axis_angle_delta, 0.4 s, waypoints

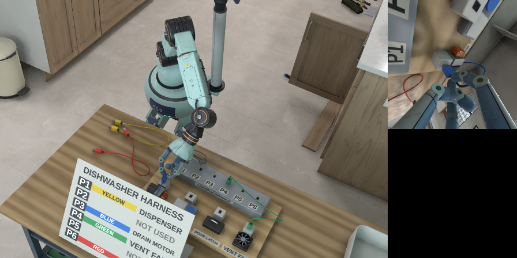R 542 307 101, 63 -23 -75, 75 -9 66, 12, tips 0 28 101, 8 1 142, -5 2 141. Base. Camera 1374 736 1333, -64 -26 -72, -46 88 9

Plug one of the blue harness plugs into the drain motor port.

position: -0.4 0.1 -2.0; rotation: -0.22 0.97 0.12 0.3; gripper: 2.1; thumb: 0.0 0.0 0.1; index: -2.0 -0.4 -1.3; middle: 2.0 -0.4 -1.3
base: 0.0 0.0 0.0
